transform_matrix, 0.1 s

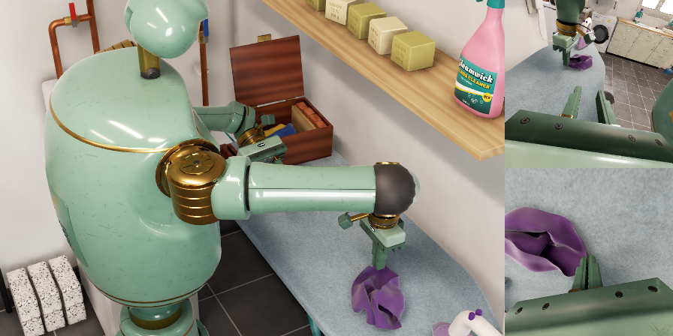R 468 -199 911, 1 -2 -100, 2 100 -1, 2. L 333 17 1020, 14 -91 -40, -99 -15 0, 28. Base. Camera -268 -1173 2016, 33 75 -58, 91 -41 -1
right matrix: -1.000 0.024 0.013 0.468 0.024 1.000 -0.015 -0.199 -0.014 -0.015 -1.000 0.911; gripper: 0.002
left matrix: 0.063 -0.989 0.136 0.333 -0.394 -0.150 -0.907 0.017 0.917 0.003 -0.399 1.020; gripper: 0.028
base: 0.000 0.000 0.000

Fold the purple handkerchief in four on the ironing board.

right matrix: -0.997 0.068 0.028 0.464 0.068 0.998 -0.004 -0.196 -0.028 -0.002 -1.000 0.931; gripper: 0.004
left matrix: 0.063 -0.989 0.137 0.333 -0.395 -0.151 -0.906 0.017 0.917 0.003 -0.400 1.020
